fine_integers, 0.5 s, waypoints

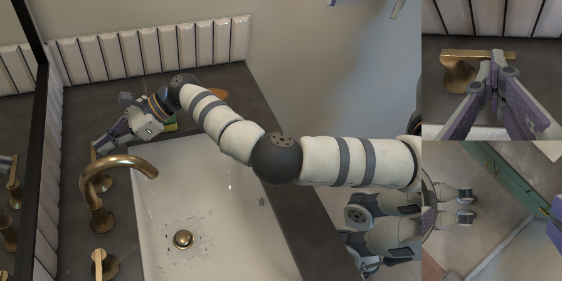R 281 -14 1098, -4 43 -90, 100 -1 -5, 120. L 671 430 864, 57 63 -53, 74 -67 0, 0. Camera 194 767 1475, 34 -58 -74, -86 -51 0
28147,-1429,109758,-19719,-19381,-4016,11995,67061,42978,86431,-22359,-9943,-12367,0

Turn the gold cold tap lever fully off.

28327,-1313,109717,-19721,-19371,-3986,11994,66147,41076,87783,-22440,-9943,-12359,2100
